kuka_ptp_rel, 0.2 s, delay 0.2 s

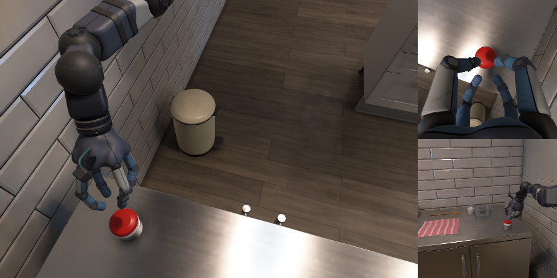R joints 16 67 32 -49 -67 148, 678 -54 118, 46 18 -87, -32 -88 -35, 39, tips 0 -28 146, 27 0 147, 0 27 147, -28 0 146. Torso joints 379. Base. Camera 825 199 643, -53 -17 -83, -28 96 -2

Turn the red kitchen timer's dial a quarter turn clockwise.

PTP_REL {A1 -0.04, A2 -0.23, A3 0.00, A4 0.44, A5 0.16, A6 -0.43}
GRIP(39.6)
